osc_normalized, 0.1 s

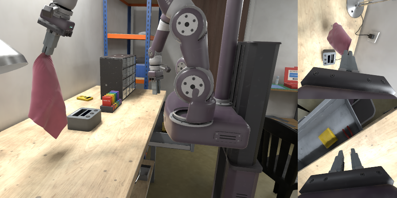R 232 -367 284, -9 4 -100, 39 92 0, 24. L 552 134 521, 42 0 -91, 91 0 42, 2. Base. Camera 105 785 562, 14 -95 -27, -99 -16 4

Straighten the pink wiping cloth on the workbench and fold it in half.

[0.000, 0.000, 0.000, 0.000, 0.000, 0.000, 0.49, 0.000, 0.000, 0.000, 0.000, 0.000, 0.000, 0.96, 0.000, 0.000, 0.000]
